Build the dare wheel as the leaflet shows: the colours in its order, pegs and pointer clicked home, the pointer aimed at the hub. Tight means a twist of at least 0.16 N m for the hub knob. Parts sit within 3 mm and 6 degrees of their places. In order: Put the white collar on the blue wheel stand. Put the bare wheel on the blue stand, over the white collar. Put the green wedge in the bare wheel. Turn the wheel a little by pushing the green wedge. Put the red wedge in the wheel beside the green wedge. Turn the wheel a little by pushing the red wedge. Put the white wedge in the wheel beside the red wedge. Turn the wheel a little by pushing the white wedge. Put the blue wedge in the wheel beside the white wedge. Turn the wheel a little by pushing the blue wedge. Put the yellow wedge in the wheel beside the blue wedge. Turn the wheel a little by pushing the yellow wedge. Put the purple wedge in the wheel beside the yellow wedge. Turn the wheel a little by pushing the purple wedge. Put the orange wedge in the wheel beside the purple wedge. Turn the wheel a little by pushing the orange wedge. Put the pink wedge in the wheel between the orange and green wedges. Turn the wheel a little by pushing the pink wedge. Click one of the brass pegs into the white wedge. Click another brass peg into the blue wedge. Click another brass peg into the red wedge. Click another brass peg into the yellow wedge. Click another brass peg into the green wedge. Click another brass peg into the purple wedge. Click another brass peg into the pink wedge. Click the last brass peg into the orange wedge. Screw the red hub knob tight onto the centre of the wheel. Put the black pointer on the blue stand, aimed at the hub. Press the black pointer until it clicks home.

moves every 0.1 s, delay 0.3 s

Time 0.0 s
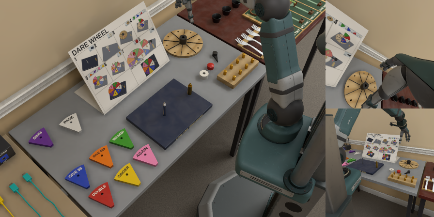C551 R521744576499600500454500589096t515488623i521606624m504606625e578664479

hold
Rm500498500
Ri498500500m500481499
Ri496500500m500456485
Ri495500500m501445462
Rm502459456
Ri498500500m502482469
Rm501496487
Rm500499494
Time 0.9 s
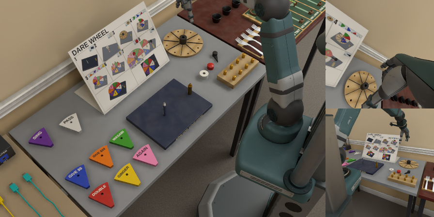C551 R521744576499600500454500589076t515488623i517605624m505553599e578664479

Rt500501500i499499500m500500495
R502504496500501501500t500511501i499489501
R506511491499503502500t500514501
R512521483499506504500t500515501i500486501
R518532474498509506500t500513500i501487500
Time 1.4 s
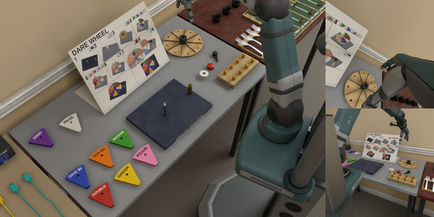C551 R521745576499600500454500589066t515491624i515601625m506544575e578663478

R523539467498511507500t500507501i501492501
R524543464498512508500t501527497i502474497m500500498
R524544464498512508500t500509500i500491500m500500499
R525544464497512508500t502530493i502472493m500500498
R524543465497512508500t500490501i499511501m500500501
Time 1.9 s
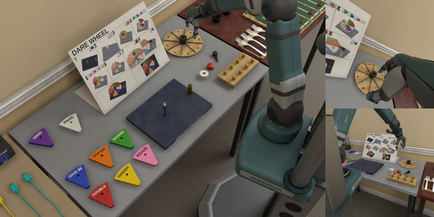C551 R530762561487599498470498595033t515513625i516579626m506544574e582660472

R523541467497512508500t499487501
R520534472498510506500m500500502
R514524480499506504500
R508514489499503502500
hold
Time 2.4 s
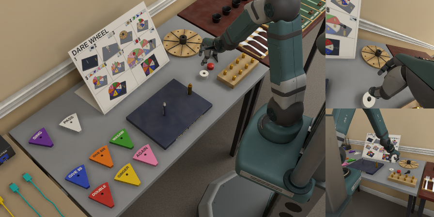C551 R542784543472596498492499600032t515514625i515580626m506544574e583660474

hold
R500500500500500500500
R500500500
hold
R500504501
R500510501
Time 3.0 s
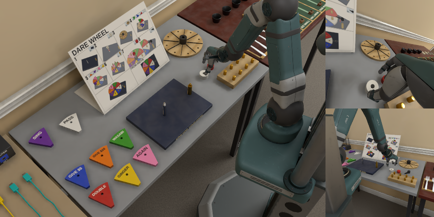C551 R544788540470595499495500600036t515512624i515581626m506544574e582661475

R500518500
R500524500
R500524500
R500518500
R501510500
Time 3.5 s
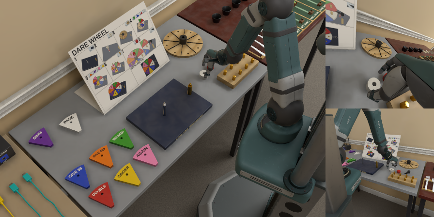C551 R544795540470595498495500600036t515512624i515581626m506544574e579665482

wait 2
Rt500502500i500499500
R500500500t500506500i500495500
hold
Rt500505500i500495500
Rt500504500i500495500
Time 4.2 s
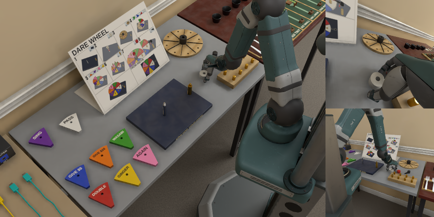C551 R544800540470595499495500600035t515513624i515581626m506544574e577668486

Rt500504500i500494500
Rt500504500i500494500
Rt500504500i500494500
Rt500500499i500499500
Rt500504499i500496499m500500499
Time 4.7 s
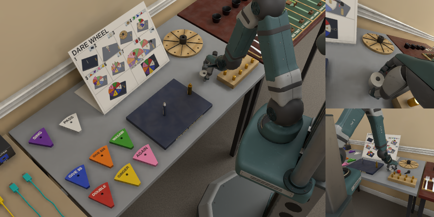C551 R544800540470595499495500600023t515520625i515573626m506544574e577668486

Rt501508499i501492498m500500497
Rt501511498i501489497
Rm500500497
R499493499t501511498i501490498m500500497
R499483498m500500497
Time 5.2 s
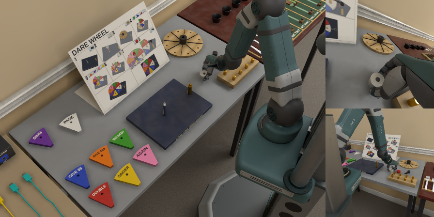C551 R544800540470595499495500600020t515522624i515570625m506544572e577668486

R497468496500499500500m500500497
R493453492500498500500m500500497
R486448483500495500500
R478452472500492500500m500500497
R470466463500488500500
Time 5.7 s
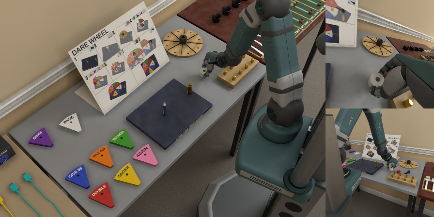C551 R543790539470595498494500600020t515522624i515569625m506544568e582660474

R464483455500485500500
R459494450499484500500i501489498m500501498
R458499448499483500500
R457500447499482500500
R457501447500482500500
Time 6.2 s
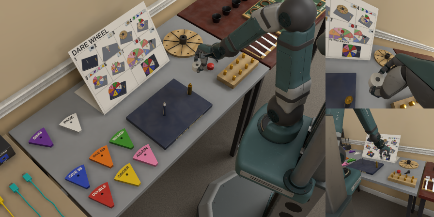C551 R529772521471595493474499596020t515522624i515569625m506544564e588653453

R457501447500482501500
R459501448499483501500
R466503456499486500500
R475505468499490500500
R485505481500494501500
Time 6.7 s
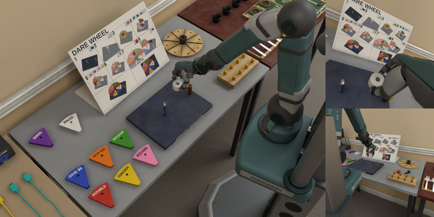C551 R508771494475595484444500583020t515522624i515569626m506545563e585653449

R493503491
hold
R499500498499500500500
hold
hold
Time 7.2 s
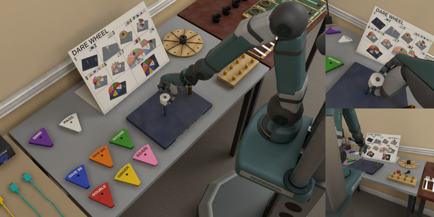C551 R500773483477595481434499575020t515522624i515569626m506545563e581654450

R500503500
R500507500
R499507500
R499505500
R500504500
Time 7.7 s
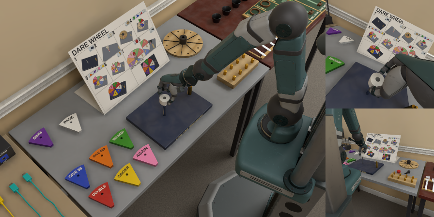C551 R500774482477595480434500575020t515522624i515569626m506545563e580655450

hold
R500501500
hold
hold
R500501501
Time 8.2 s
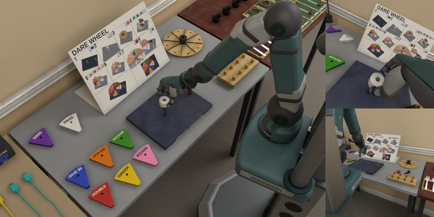C551 R499776482477595480434500575020t515522624i515569626m506545563e578655451

R501508500
R500516500t500510498
R500523500
R500527500
R501528500
R500527500
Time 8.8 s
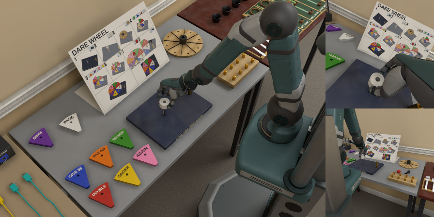C551 R499781482477595480434500575020t515522624i515569626m506545563e572657454

R500520500
R500513500
R501506500
hold
hold
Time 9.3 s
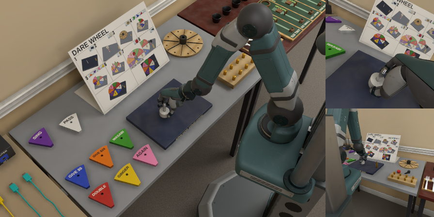C551 R499794482477595480434500575020t514522624i515569626m506545563e560663460

R500500501t500505499i501495499
R500499501t500499500i500499500
R500498500t500498500i500502500
Rt500496500i500504500
R500499500t500490500i500512500m500499503
Rt501491500i500511500m500500506
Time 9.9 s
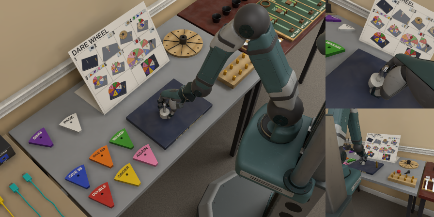C551 R499795483477595480434500575022t514520624i515570626m506545563e560663460

Rt501495500m500500506
Rm500500506
R500499500t500502500i500498500m500499505
R500496500m500499504
R500492500
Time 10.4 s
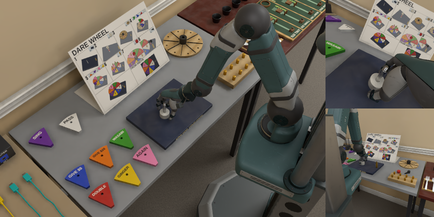C551 R499795482477595480434500575037t515512624i515582626m506544570e560663460

R500487500
R501484501m500500501
R502482505500501500500
R502481512501502499500
R505484530502504498500
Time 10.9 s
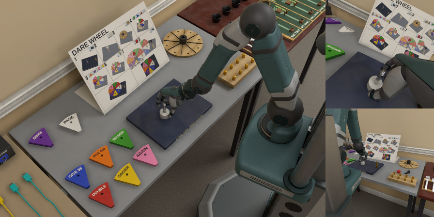C551 R499789483477595480434500575033t515513624i515580626m506543574e565660457

R509488547503507497500
R511494557503508497500
R512498561504508497500
R513500563504507496500
R514500563503507496500
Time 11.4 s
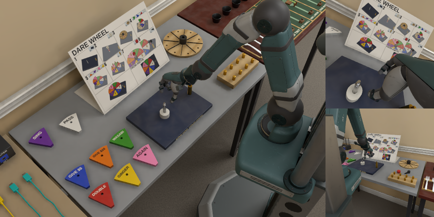C551 R503782501479597485442499581033t515514624i515580626m506543574e572658460

R514500563503506496500
R514500564503505496500
R515501564503505495500
R515501564503504496500
R514500564503503496500
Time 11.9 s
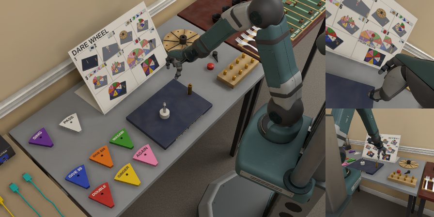C551 R509782534485599493452499588033t515514624i515580626m506543574e571663472

R514500563503502495500
R514501563502502495500
R514501563502502496500
R513500561503501496500
R512500556502500496500
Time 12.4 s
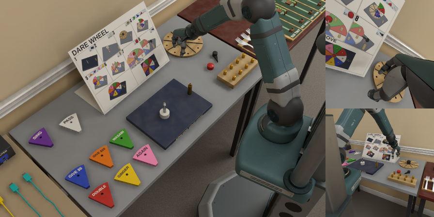C551 R516782568494600497456500590033t515514624i515580626m506543574e570672488

R510500543502500497500
R507501529
R504500515501500499500
hold
hold
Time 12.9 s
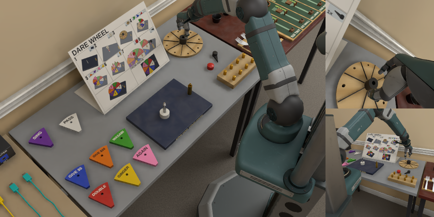C551 R521782593500600500458500591033t515514624i515580626m506543574e570684501

hold
R500507500
R500514500
R500521500
R500525500
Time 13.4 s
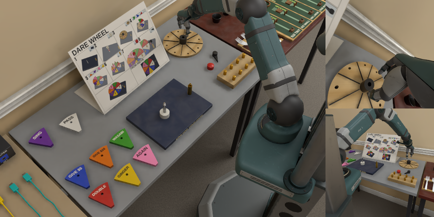C551 R522783595500600500457500590033t515514624i515580626m506543574e570685502

R500522500
R500515500
R500507500
R500502500
hold
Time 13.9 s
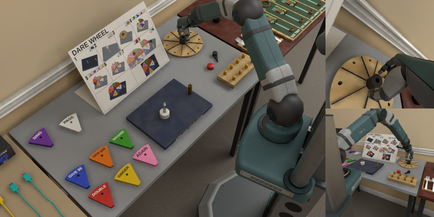C551 R522794595500600500457500590033t515514624i515580626m506543574e568690505

hold
Rt500505500i500495499
hold
Ri500495500
Rt500504500i500496500
Ri500496500
Rt500504500i500495500
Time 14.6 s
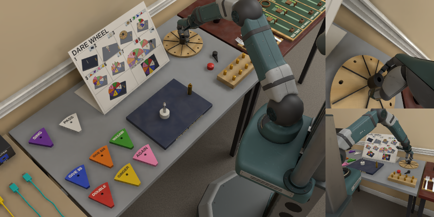C551 R522795595500600500457500590027t515517624i515576625m506543574e568690505

Rt500504500
Rt500504500i500496500
Rt500504500i500501500
Rt500501500
Rt501507498i501491498m500500499
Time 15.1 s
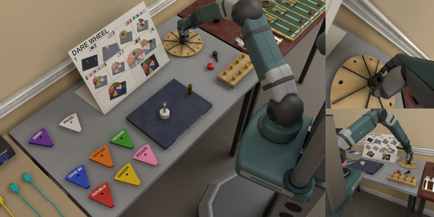C551 R522795595500600500457500590019t515522624i515571625m506543574e568690505

Rt501516496i502482496m500500497
Rt502522494i503476493
Rt502522494m500500497
R500494499t503523493m500500497
R500484498m500500497
R499469495m500500497
R498454490500499500500
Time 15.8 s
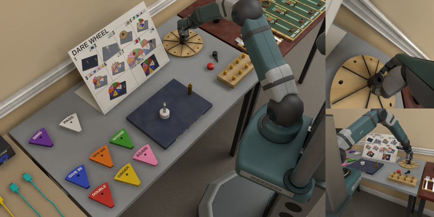C551 R522795594500600500457500590016t515525624i515568625m506543571e568690505

R498449482500498500500t501522493i503478493m500500497
R498451473500498500500
R498463462500497500500m500500497
R498478451500496500500
R499490444499495500500
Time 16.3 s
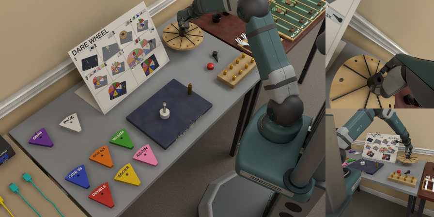C551 R521777590500600500456500590015t516526624i515568625m507543567e571679497

R499496442499494499500m500501499
R498499442499494499500
R498500442499494500500
R496500441500493500500
R493500441500491500500
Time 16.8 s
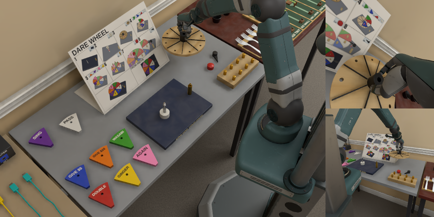C551 R521766561500600501448500585016t516526624i515568625m507544564e577662475

R488500442499490499500
R484500443499489500500
R480499444499488500500
R478499444499487500500
R477500444499486500500
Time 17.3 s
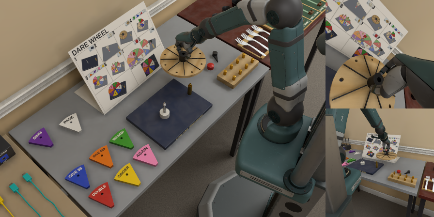C551 R517766530500600501435499576016t516526624i515568625m507544563e583655458

R476500444499486500500
R476500444499485500500
R476500444499485500500t500522494i504477493m500501499
R480502451499487500500
R485504463499490501500
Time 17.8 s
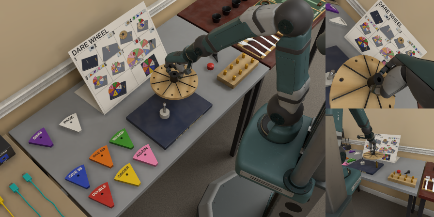C551 R507766501500600501418500557016t516526624i515568625m507544563e585653450

R490503477499494501500
R494501489
hold
hold
hold
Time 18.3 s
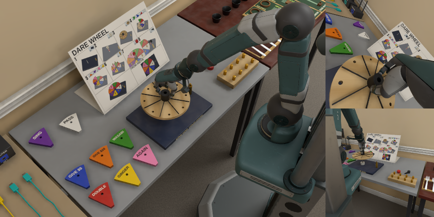C551 R499768483500600500409500542016t514525624i516568625m506545562e584653447

hold
R501503500
R501507500
R501506500
R501504500t502523493i502478493
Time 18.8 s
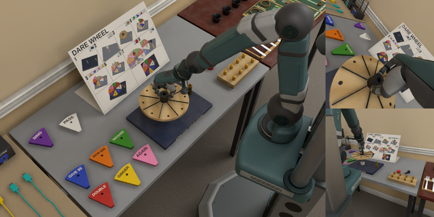C551 R499768482500600500409500542016t514525624i516568625m506545562e584653447

R501502500
R500501500500500500500
hold
R500500500
hold
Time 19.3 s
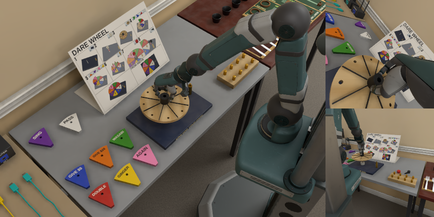C551 R499771482500600500409500542016t514525624i515568625m506545562e582654448

hold
R500507500
R500516500
R500523500
R500526500
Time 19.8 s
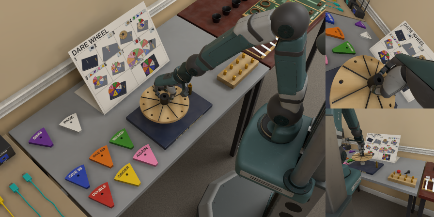C551 R499772482500600500409500542016t514525624i515568625m506545562e581654449

R500521500
R500513500
R501505500
R501501500
hold
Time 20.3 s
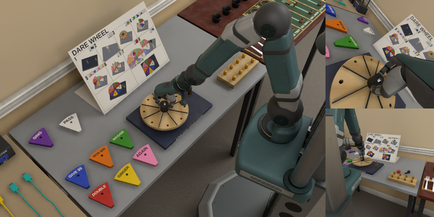C551 R499784482500600500409500542016t514525624i515568625m506545562e571657453

hold
Rt502512497i502489497
R500499500t501500500i500499500
R500498500t500498500i500502500
Rt500496500i500504500
Rt500490500i500510500m500499503
Rt500490500i500511500m500499506
